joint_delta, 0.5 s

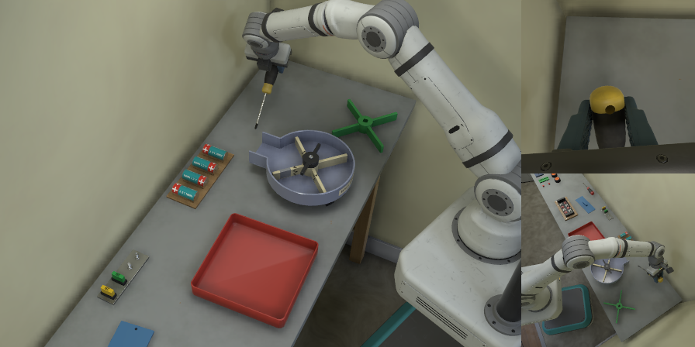R joints -5 51 72 -35 52 89, 771 -37 121, 21 -44 -87, -89 -45 1, 33. Torso joints 487. Base. Camera -208 954 1268, 48 -46 -75, -69 -72 0

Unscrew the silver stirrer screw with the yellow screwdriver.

R310510603056783931467 B500500500
